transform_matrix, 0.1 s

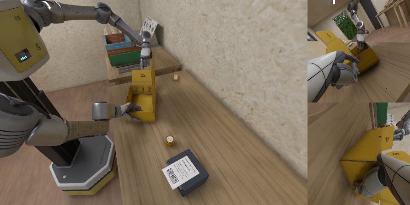R 608 -124 29, 71 -10 -70, 7 100 -7, 3, tips 17 42 133, 25 62 134, 5 62 134, -11 62 131. L 626 288 109, 0 -26 -97, -1 97 -26, 0, tips 27 -85 102, 31 -120 131, 6 -43 70, -11 -41 63. Base. Camera 718 -643 614, -4 74 -67, 100 0 -6
right matrix: -0.700 0.069 0.711 0.608 0.000 0.995 -0.096 -0.124 -0.714 -0.067 -0.697 0.029; gripper: 0.003; thumb: 0.017 0.042 0.133; index: 0.025 0.062 0.134; middle: 0.005 0.062 0.134; ring: -0.011 0.062 0.131
left matrix: -1.000 -0.009 0.004 0.626 -0.009 0.966 -0.259 0.288 -0.001 -0.259 -0.966 0.109; gripper: 0.000; thumb: 0.027 -0.085 0.102; index: 0.031 -0.120 0.131; middle: 0.006 -0.043 0.070; ring: -0.011 -0.041 0.063
base: 0.000 0.000 0.000

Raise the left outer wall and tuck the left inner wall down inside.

right matrix: -0.683 0.072 0.727 0.607 -0.002 0.995 -0.101 -0.124 -0.730 -0.071 -0.680 0.024; gripper: 0.000; thumb: 0.021 0.076 0.115; index: 0.022 0.047 0.127; middle: 0.006 0.052 0.129; ring: -0.011 0.057 0.129
left matrix: -1.000 -0.009 0.002 0.630 -0.009 0.967 -0.256 0.331 0.001 -0.256 -0.967 0.105; thumb: 0.028 -0.085 0.101; index: 0.031 -0.119 0.131; middle: 0.006 -0.043 0.069
